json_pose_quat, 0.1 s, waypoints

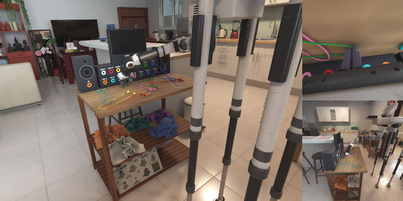R 860 151 816, 53 9 -85, -17 99 0, 3. Base. Camera -313 671 1209, 77 -51 -39, -57 -82 -5
{"arm": {"position": [0.860, 0.151, 0.816], "rotation": [0.277, -0.081, 0.957, 0.022], "gripper": 0.003}, "base": [0.000, 0.000, 0.000]}

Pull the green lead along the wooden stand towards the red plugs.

{"arm": {"position": [0.855, 0.152, 0.824], "rotation": [0.274, -0.081, 0.958, 0.022], "gripper": 0.004}}
